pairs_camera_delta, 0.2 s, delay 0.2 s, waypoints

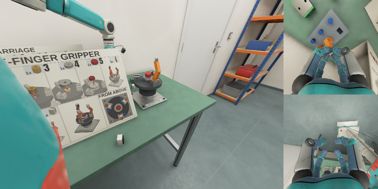R 457 43 -72, 0 84 54, -100 -2 4, 33, tips 0 -23 123, 23 0 123, 0 23 123, -23 0 123. L -188 -175 622, -1 84 54, 49 48 -73, 9, tips 0 11 124, 8 0 125, 0 -12 124, -11 0 124. Base. Head 44 33. Camera 319, 0 -84 -55

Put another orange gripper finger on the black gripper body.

R: position x=+0 y=+0 z=+0 rotation rx=+0.1 ry=+0.0 rz=-0.1 grip=+1 thumb thumb_x=+0 thumb_y=+1 thumb_z=+0 index index_x=+0 index_y=+0 index_z=+0 middle middle_x=+0 middle_y=-1 middle_z=+0 ring ring_x=+1 ring_y=+0 ring_z=+0 | L: position x=-1 y=-23 z=-15 rotation rx=+0.1 ry=+0.3 rz=-0.4 grip=-9 thumb thumb_x=+0 thumb_y=-13 thumb_z=-6 index index_x=-14 index_y=+0 index_z=-10 middle middle_x=+0 middle_y=+18 middle_z=-10 ring ring_x=+18 ring_y=+0 ring_z=-10 | base forward=+0 left=+0 turn_left=+0.0
